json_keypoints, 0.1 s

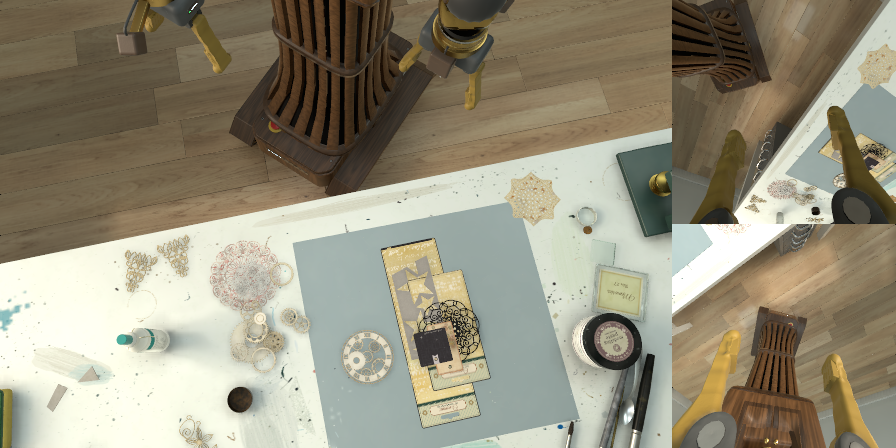R 429 41 274, 0 0 -100, 0 -100 0, 100. L 244 350 192, -1 -1 -100, 0 100 -1, 100. Camera 659 434 908, -19 -13 -97, -55 84 0
{"right": {"points": [428.6, 41.7, 394.3, 428.7, 101.5, 274.2, 428.5, -18.5, 274.4]}, "left": {"points": [245.0, 351.1, 312.1, 244.5, 410.4, 191.8, 244.4, 290.4, 192.5]}}

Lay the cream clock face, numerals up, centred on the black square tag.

{"right": {"points": [429.1, 41.8, 394.1, 429.1, 101.7, 274.1, 429.0, -18.3, 274.2]}, "left": {"points": [248.4, 353.7, 312.1, 248.1, 413.7, 192.1, 246.0, 293.7, 192.1]}}
